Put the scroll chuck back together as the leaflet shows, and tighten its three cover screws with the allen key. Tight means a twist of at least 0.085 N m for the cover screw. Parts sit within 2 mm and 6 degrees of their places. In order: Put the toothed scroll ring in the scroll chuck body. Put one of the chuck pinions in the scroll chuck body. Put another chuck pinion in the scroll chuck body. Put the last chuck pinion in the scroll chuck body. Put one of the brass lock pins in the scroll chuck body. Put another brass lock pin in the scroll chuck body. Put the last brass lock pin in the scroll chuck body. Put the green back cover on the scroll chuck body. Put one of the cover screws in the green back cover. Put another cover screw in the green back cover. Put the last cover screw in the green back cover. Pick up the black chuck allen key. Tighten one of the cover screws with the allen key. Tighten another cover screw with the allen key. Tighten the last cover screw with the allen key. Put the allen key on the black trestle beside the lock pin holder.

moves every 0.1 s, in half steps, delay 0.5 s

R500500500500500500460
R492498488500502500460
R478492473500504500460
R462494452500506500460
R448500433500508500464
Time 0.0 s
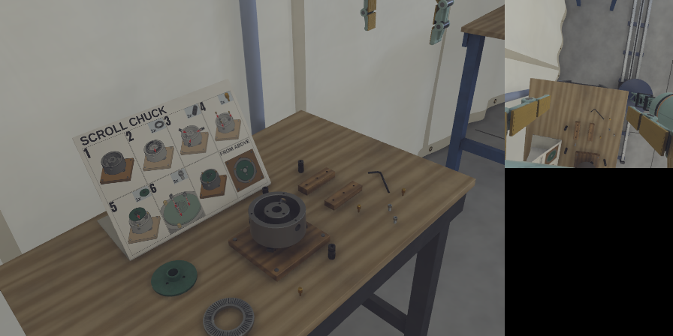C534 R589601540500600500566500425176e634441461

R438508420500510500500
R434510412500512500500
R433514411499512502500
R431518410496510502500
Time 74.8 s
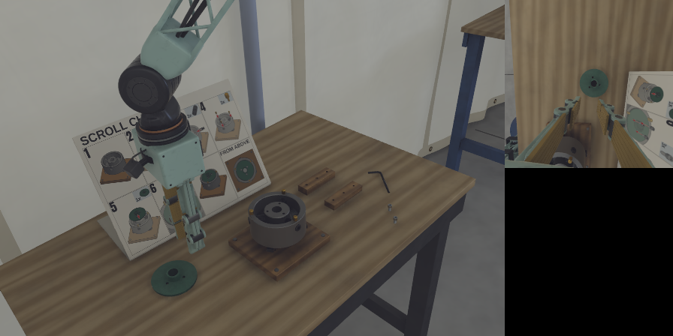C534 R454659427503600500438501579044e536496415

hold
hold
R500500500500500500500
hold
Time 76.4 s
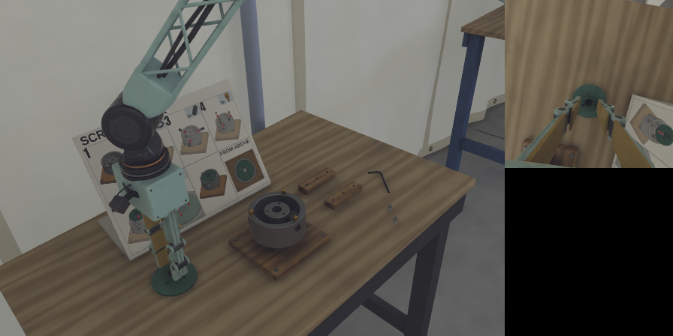C534 R446672424500600500430500572044e530506414

R500502500
hold
hold
hold
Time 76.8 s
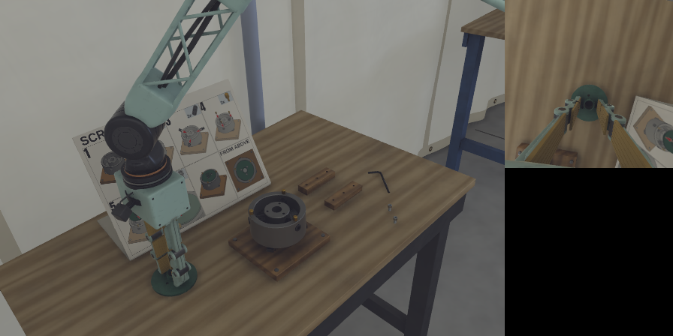C534 R446676424501600500430500572032e529508414

hold
R502478501500504500500
R508454503500508500500
R521424509499516502500
R537410514500524500500
R557408522500530497500
R572414529500532497500
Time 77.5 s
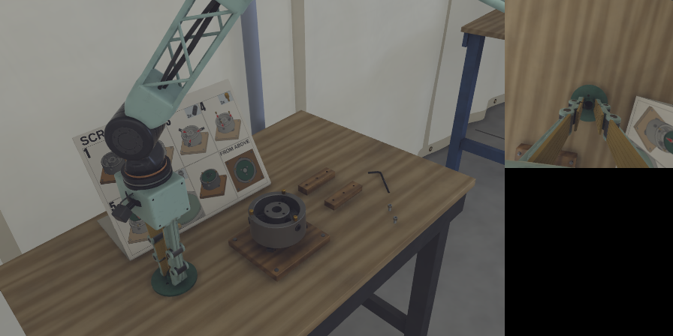C534 R446676424501600500430500572028e529507414

R585428534500532497500
R595436537498532496500
R600448538499532494500
R603460541501532493500
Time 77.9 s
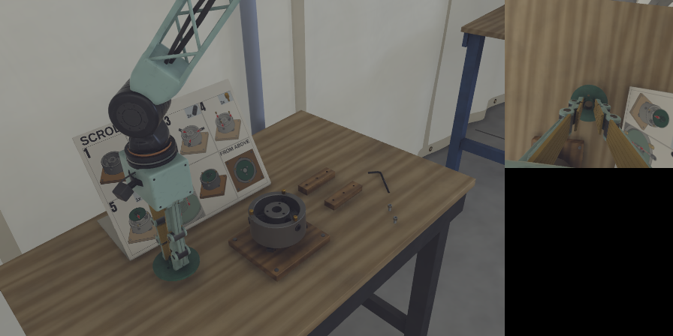C534 R452661426499600500441499581028e539492415

R605472542499532494500
R607480542499532494500
R600492541501530496500
R588502534502528494500
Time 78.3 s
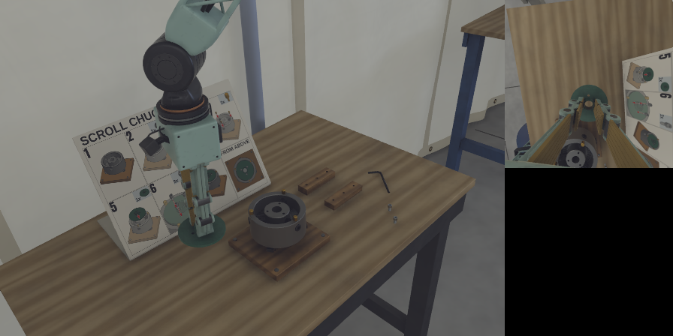C534 R470647433497600499461499592028e554475419

R564514525502522494500
R540520517499514494500
R518516509
R508508503500502497500
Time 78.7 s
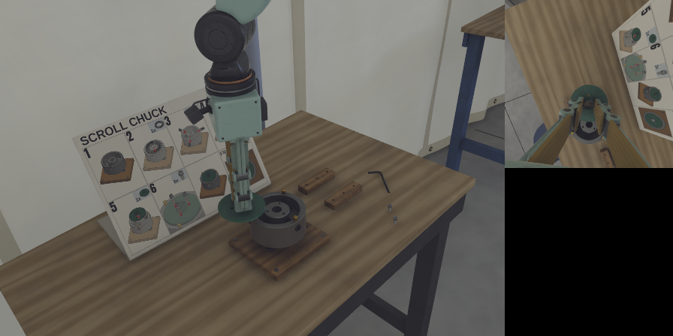C534 R494642442498600499486500599028e566464424

hold
hold
hold
hold
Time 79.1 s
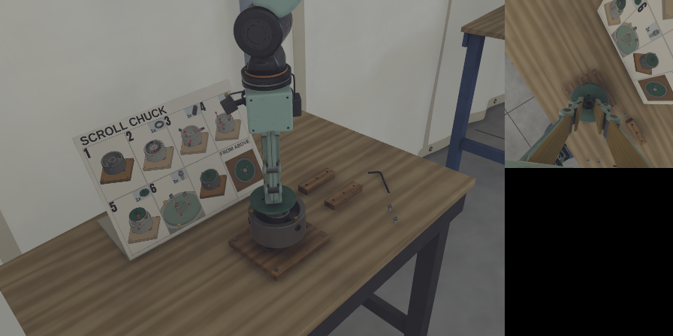C534 R503645446499600499497501600028e568463428

hold
R500506500
R500514500500502500500
R500522500
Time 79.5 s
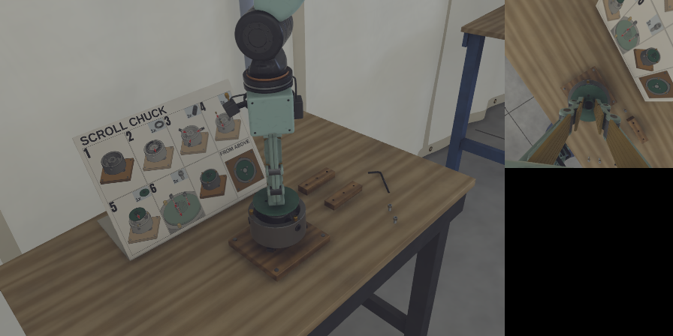C534 R503645446500600500497500600028e568464428

R503520500
R503514500
R500510500
hold
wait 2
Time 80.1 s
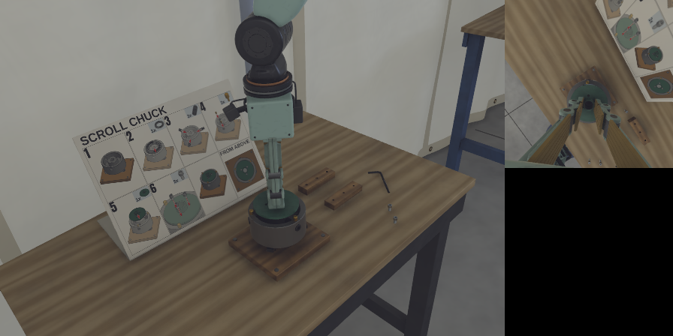C534 R504649446500600500498500600028e566466428

hold
R500502500501500498515
R500502500501500498510
hold
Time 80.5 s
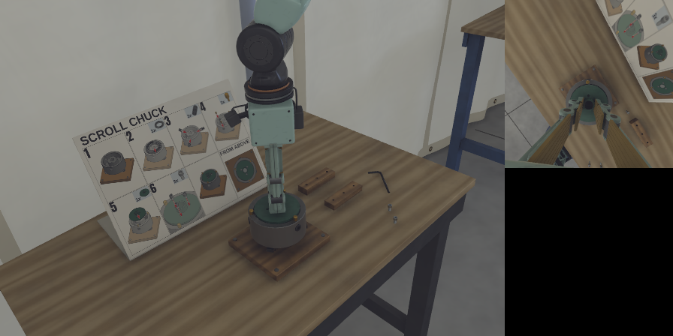C534 R504651446500600500498500600028e565467429

hold
hold
hold
hold
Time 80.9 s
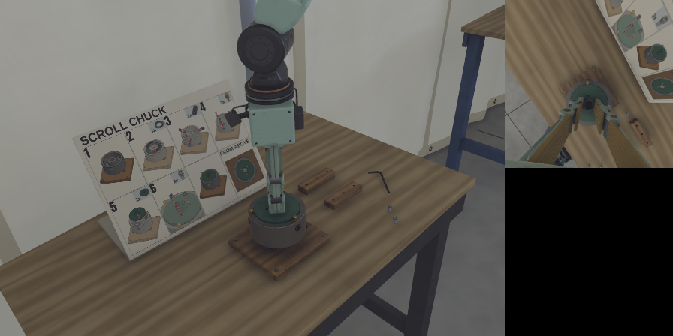C534 R504651446500600500498500600029e565467428

hold
R502478501500498500500
R502460507500492500500
R510454533499482502500
R517470562500474500487
R526492587498468499500
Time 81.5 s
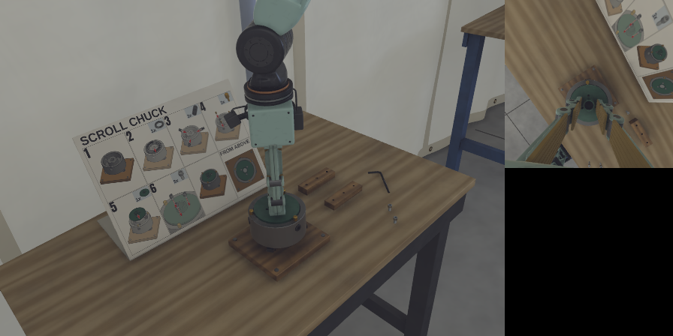C534 R504651446500600500498500600038e564467428

R528510594498464499500
R528528596500462500500
R528540594503462500500
R524552585503462500500
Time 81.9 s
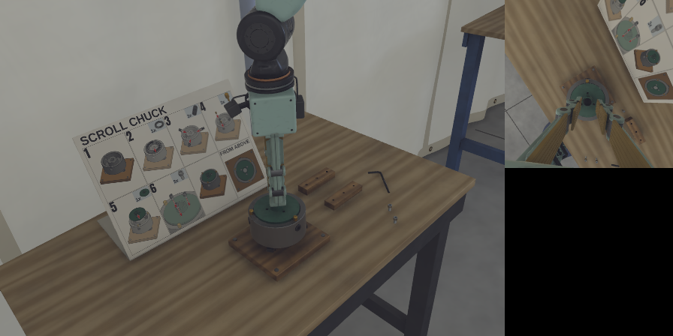C534 R505643452500600500487500599038e571462431

R520564577503464500500
R518570561503466500500
R514566544504470501500
R507556526504478501500
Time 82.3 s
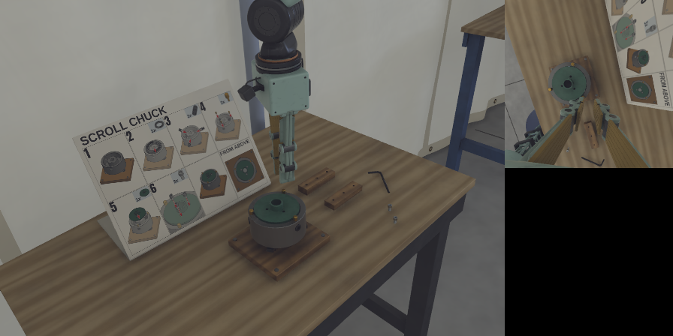C534 R511647469500600498464501593025e572466444

R504544514504484501500
R502524504
R500510500503496500500
hold
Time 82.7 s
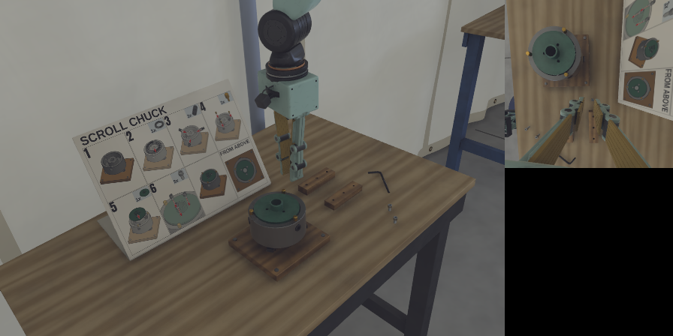C534 R515660484500600498441502581025e567475456

hold
hold
hold
hold
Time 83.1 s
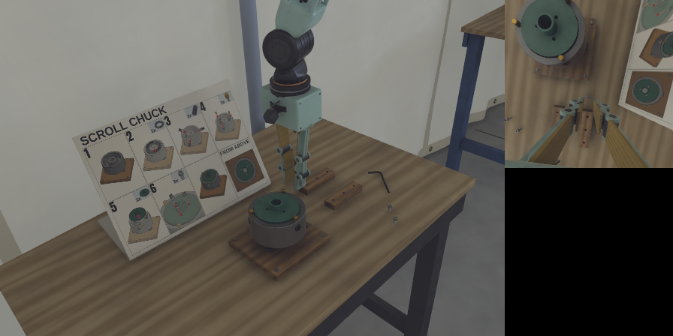C534 R516667487500600499434501575025e565479459

R502512501
R503524500
R500534500
R500532500
R500528500
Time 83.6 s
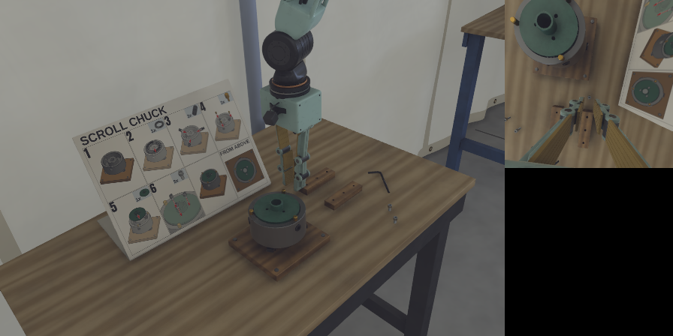C534 R516667486500600500433500575025e564479458

R500520500500500503475
R500510500
hold
R500502500500500500500
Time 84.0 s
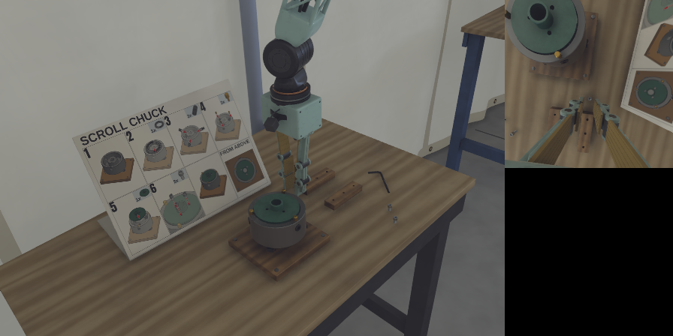C534 R516673486501600500433501575025e561483460

hold
hold
hold
hold
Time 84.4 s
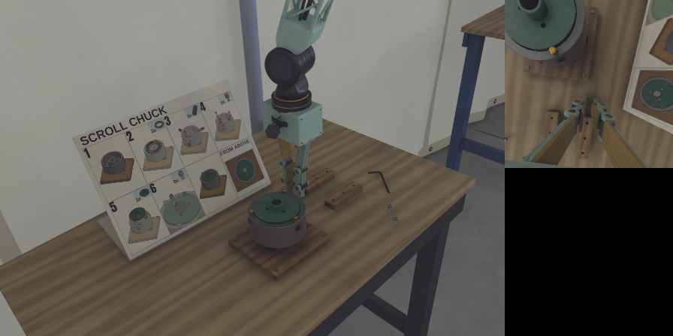C534 R516676487500600500433500575009e560485461

R501478498500498500500
R499454494500492500500
R495424483500484500500
R489414469500474497500
R486408450500470497500
R480410435500468497500
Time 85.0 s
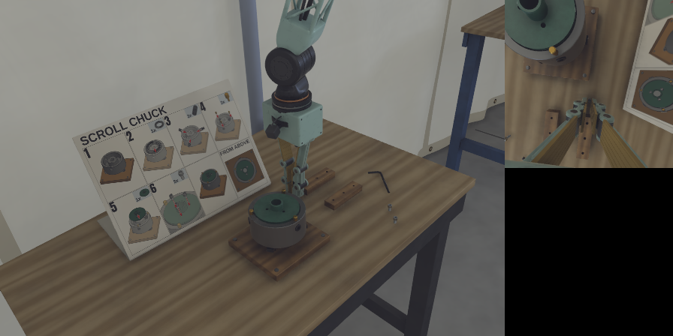C534 R516675486500600500433500574008e561484461

R477420423498466499500
R474434413497466498500
R474454410497468498500
R475472416497472498500
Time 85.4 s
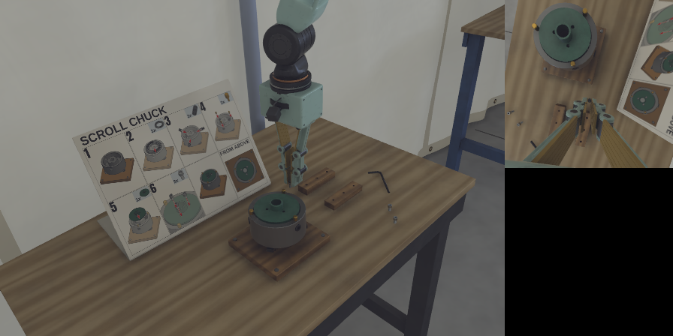C534 R514658481499600501422499563008e568472452

R481496434498478499500
R488510454497484500500
R493514477
hold
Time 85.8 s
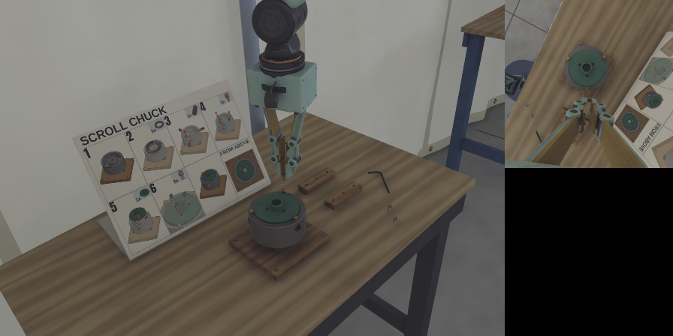C534 R509644464500600501410499543008e573463437

R500502500497500500500
hold
hold
hold
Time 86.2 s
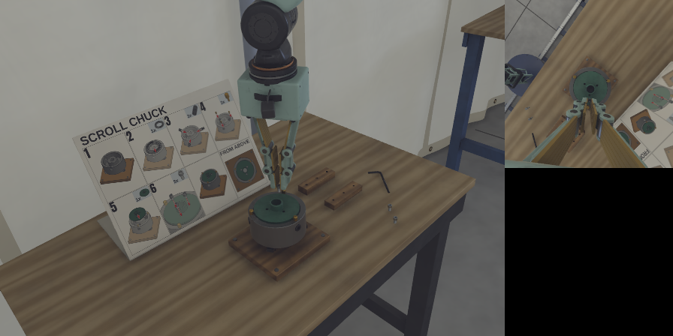C534 R506644454500600501405500532008e570463431

hold
R501508498
R501514498
R500522500
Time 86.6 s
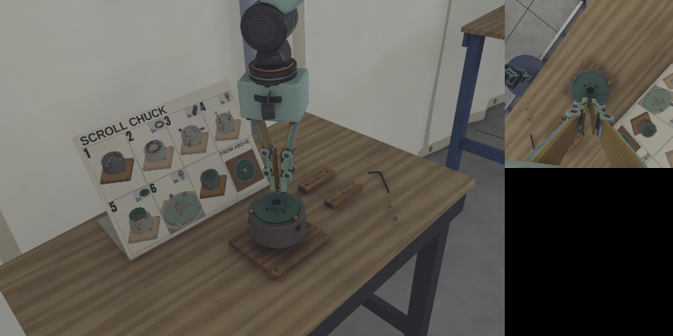C534 R506644454500600500405500532008e570463432

R500522500
R500522500
R500518500
R500514500
R500510500
hold
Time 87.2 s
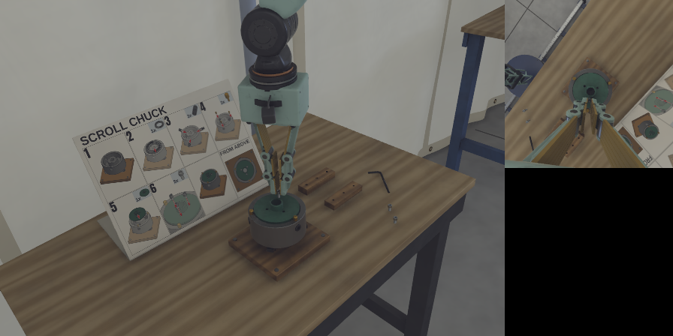C534 R506648454500600500405500532008e568465433

hold
R501502498500500500514
R501502498500500500508
hold
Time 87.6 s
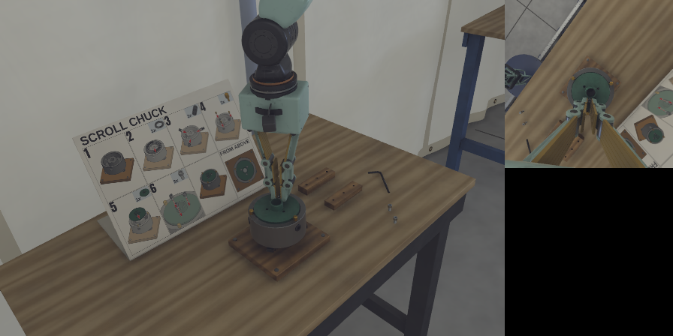C534 R506651454500600500405500532008e566467433

hold
hold
hold
R504480501500498500500
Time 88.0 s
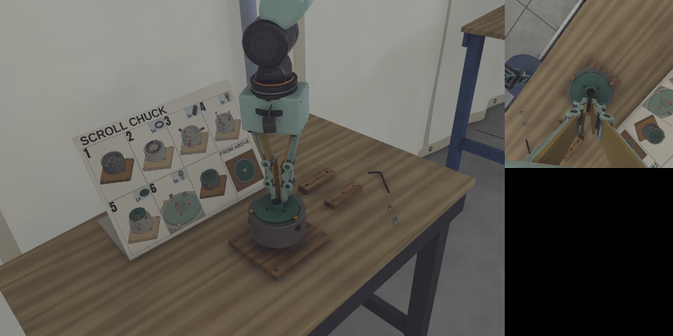C534 R506652454500600500405500532017e566467433

R515464504
R545468510500494500500
R576488520500492500508
R599508523500490500500
R608512524500488500500
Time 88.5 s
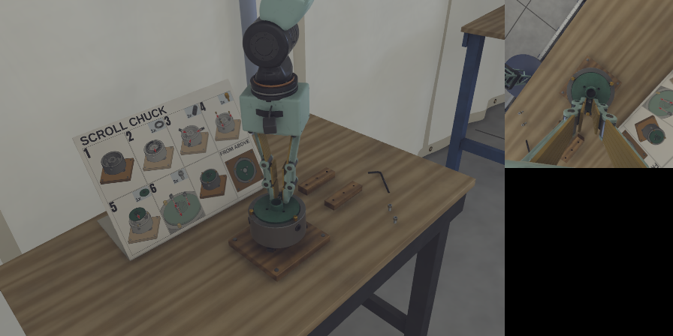C534 R506651454500600500405500531017e567466433

R608520524500488497500
R609524527500488497500
R607530523501488496500
R607534523501488496500
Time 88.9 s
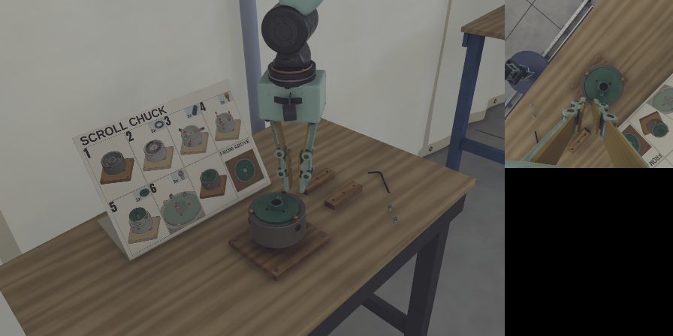C534 R520647457499600500404499526025e575460435

R605540522501490496500
R599542523501490496500
R589544520501490496500
R576544514500490497500
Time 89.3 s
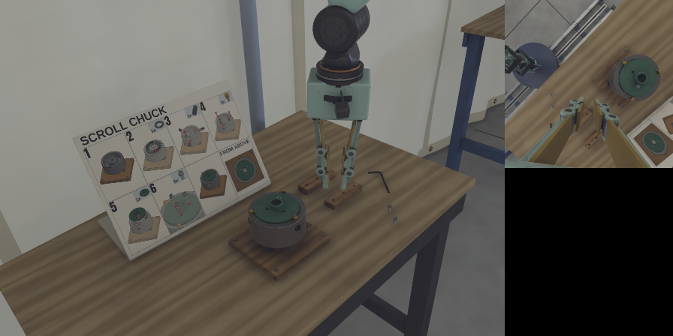C534 R542652462498600500402498518025e582457443

R555540508500492497500
R535532505
R517522501500498497500
R508512499
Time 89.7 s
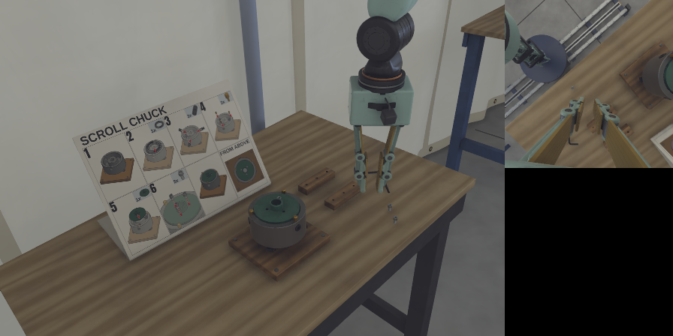C534 R563660467499600500401499510025e585460453

hold
hold
hold
hold
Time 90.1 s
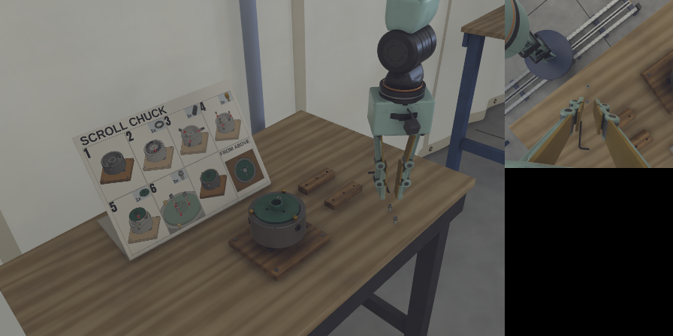C534 R571667468500600500400500506025e582465460

hold
R498512499
R498526496
R498536493
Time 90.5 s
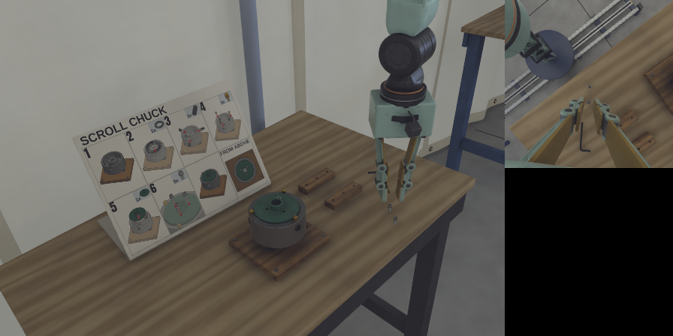C534 R572667468500600500400500506025e582465460

R501534493
R499526494
R499518494502498501475
R500510497
R501504498500500500500
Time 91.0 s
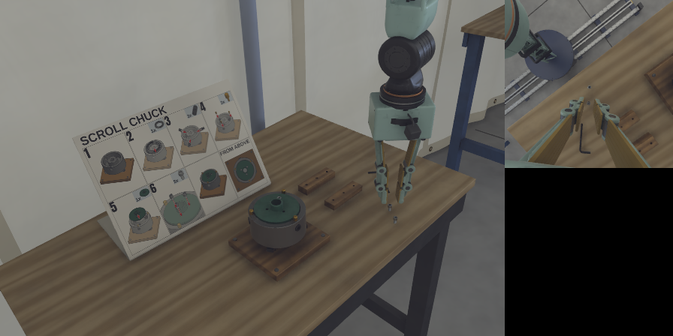C534 R571671467500600500400500506025e578469462

R500502500
hold
hold
hold
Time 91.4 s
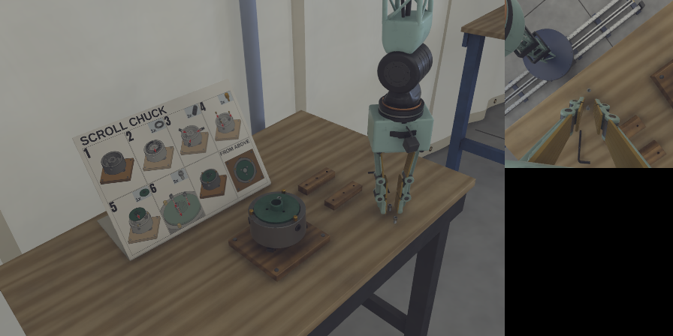C534 R571676466500600500400500505025e574473464

hold
hold
R496478499500496500500
R488454496500492500500
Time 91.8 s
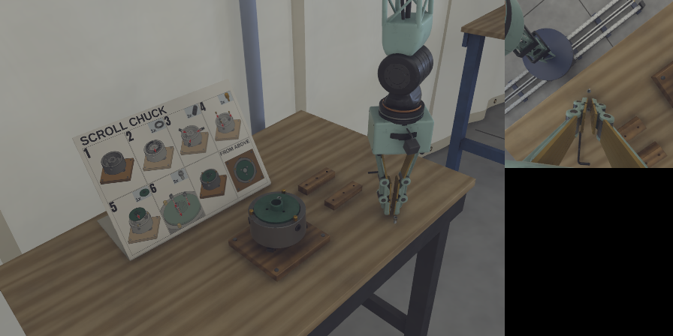C534 R571676466500600500400500506008e574473464

R467436484500482500500
R443434475500474500500
R422434466498468499500
R412436463500466500500
R404444460499466502500
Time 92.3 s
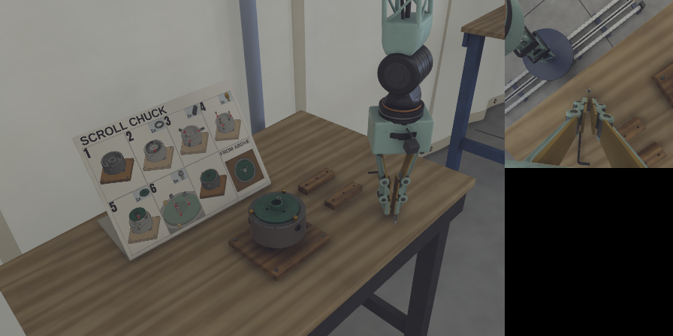C534 R571673466500600500400500504008e577469461

R401450457497466500500
R400456456497466500500
R396462454496466502500
R394468454498466503500
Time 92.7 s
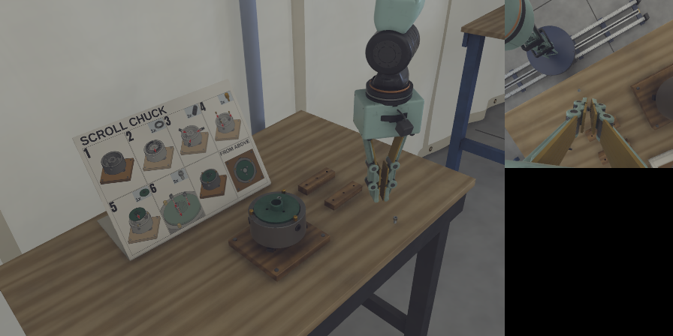C534 R559659461500600501401500485008e581459445

R395472455498466503500
R401480457498468503500
R413488462496472505500
R431498471496478505500
